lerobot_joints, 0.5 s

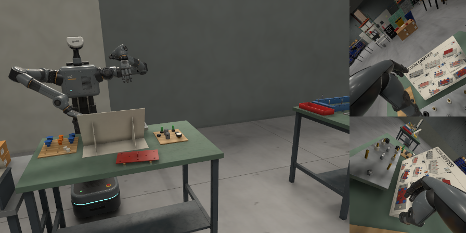R joints 92 59 -106 113 90 -22 0, 539 -31 132, 2 1 -100, 35 94 1, 39, tips 16 19 124, 26 74 125, 6 74 125, -13 40 66. L joints 18 92 15 133 86 -88 48, 476 299 426, 0 0 -100, -100 0 0, 96, tips 17 13 122, 29 -106 123, 6 -107 125, -18 -107 121. Torso joints 704. Base. Camera 2308 21 692, -90 32 -29, 34 94 -4
{"right_j1.pos": 92.0, "right_j2.pos": 58.6, "right_j3.pos": -106.5, "right_j4.pos": 112.9, "right_j5.pos": 90.4, "right_j6.pos": -21.6, "right_j7.pos": 0.3, "right_grip.pos": 40, "right_thumb_x.pos": 16.2, "right_thumb_y.pos": 19.0, "right_thumb_z.pos": 123.7, "right_index_x.pos": 26.0, "right_index_y.pos": 74.1, "right_index_z.pos": 124.7, "right_middle_x.pos": 5.6, "right_middle_y.pos": 74.5, "right_middle_z.pos": 124.8, "right_ring_x.pos": -13.1, "right_ring_y.pos": 40.2, "right_ring_z.pos": 66.4, "left_j1.pos": 17.9, "left_j2.pos": 91.5, "left_j3.pos": 15.5, "left_j4.pos": 132.8, "left_j5.pos": 86.3, "left_j6.pos": -87.6, "left_j7.pos": 48.1, "left_grip.pos": 100, "left_thumb_x.pos": 16.8, "left_thumb_y.pos": 12.6, "left_thumb_z.pos": 122.0, "left_index_x.pos": 29.1, "left_index_y.pos": -106.0, "left_index_z.pos": 123.5, "left_middle_x.pos": 5.6, "left_middle_y.pos": -106.9, "left_middle_z.pos": 124.6, "left_ring_x.pos": -18.0, "left_ring_y.pos": -107.0, "left_ring_z.pos": 121.0, "t1.pos": 704.2, "forward.pos": 0.0, "left.pos": 0.0, "turn_left.pos": 0.0}

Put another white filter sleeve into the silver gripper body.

{"right_j1.pos": 76.9, "right_j2.pos": 63.1, "right_j3.pos": -91.7, "right_j4.pos": 98.9, "right_j5.pos": 120.0, "right_j6.pos": -37.6, "right_j7.pos": -50.6, "right_grip.pos": 40, "right_thumb_x.pos": 16.3, "right_thumb_y.pos": 19.0, "right_thumb_z.pos": 123.7, "right_index_x.pos": 25.9, "right_index_y.pos": 73.7, "right_index_z.pos": 124.7, "right_middle_x.pos": 5.6, "right_middle_y.pos": 73.8, "right_middle_z.pos": 124.7, "right_ring_x.pos": -13.3, "right_ring_y.pos": 40.0, "right_ring_z.pos": 65.7, "left_j1.pos": 17.5, "left_j2.pos": 91.2, "left_j3.pos": 15.8, "left_j4.pos": 132.8, "left_j5.pos": 86.0, "left_j6.pos": -87.6, "left_j7.pos": 47.9, "left_grip.pos": 100, "left_thumb_x.pos": 16.8, "left_thumb_y.pos": 12.6, "left_thumb_z.pos": 122.0, "left_index_x.pos": 29.1, "left_index_y.pos": -106.0, "left_index_z.pos": 123.5, "left_middle_x.pos": 5.6, "left_middle_y.pos": -106.9, "left_middle_z.pos": 124.6, "left_ring_x.pos": -18.0, "left_ring_y.pos": -107.0, "left_ring_z.pos": 121.0, "t1.pos": 705.3, "forward.pos": 0.0, "left.pos": 0.0, "turn_left.pos": 0.0}
